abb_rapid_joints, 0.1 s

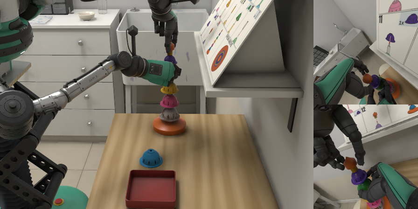R joints 46 35 -51 104 28 -41 96, 587 2 211, 22 81 -54, 97 -26 1, 23, tips 16 20 125, 16 71 126, 6 45 63, -10 43 56, -22 42 51. L joints 105 -11 -93 38 68 -116 121, 586 5 305, 0 0 -100, -18 -98 0, 37, tips 15 -20 124, 24 -73 125, 7 -73 126, -10 -41 63, -22 -39 57. Torso joints 257. Base. Camera 590 -1102 653, -4 89 -45, 100 4 -1
T_ROB_R: MoveAbsJ [45.9,35.4,-51.1,104.1,27.5,-40.9,95.5], vmax, fine, tool0;
T_ROB_R: g_MoveTo 23.1;
T_ROB_R: Set_thumb [16.4,19.6,124.8];
T_ROB_R: Set_index [16.2,70.6,125.5];
T_ROB_R: Set_middle [6.3,44.9,62.6];
T_ROB_R: Set_ring [-10.2,43.5,55.7];
T_ROB_R: Set_little [-22.1,41.7,51.0];
T_ROB_L: MoveAbsJ [104.6,-11.2,-93.0,38.4,67.6,-115.6,121.4], vmax, fine, tool0;
T_ROB_L: g_MoveTo 37.3;
T_ROB_L: Set_thumb [15.0,-20.4,124.1];
T_ROB_L: Set_index [23.7,-72.8,125.3];
T_ROB_L: Set_middle [6.7,-72.5,125.5];
T_ROB_L: Set_ring [-9.8,-40.5,63.5];
T_ROB_L: Set_little [-21.5,-39.2,56.7];
Set_torso [257.1];
Set_base [0.0,0.0,0.0];

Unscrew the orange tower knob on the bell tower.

T_ROB_R: MoveAbsJ [45.7,35.1,-51.4,103.5,27.3,-41.0,95.4], vmax, fine, tool0;
T_ROB_R: g_MoveTo 8.4;
T_ROB_R: Set_thumb [14.5,40.6,120.3];
T_ROB_R: Set_index [17.9,50.0,119.2];
T_ROB_R: Set_ring [-10.3,43.7,55.4];
T_ROB_R: Set_little [-21.7,41.8,51.2];
T_ROB_L: MoveAbsJ [106.3,-1.9,-94.5,55.9,67.7,-109.7,115.1], vmax, fine, tool0;
T_ROB_L: g_MoveTo 36.2;
T_ROB_L: Set_thumb [15.1,-21.0,124.1];
T_ROB_L: Set_index [23.7,-73.1,125.6];
T_ROB_L: Set_middle [6.7,-72.6,125.5];
T_ROB_L: Set_ring [-9.8,-40.6,64.9];
T_ROB_L: Set_little [-20.7,-38.8,58.0];
Set_base [0.0,0.1,0.0];
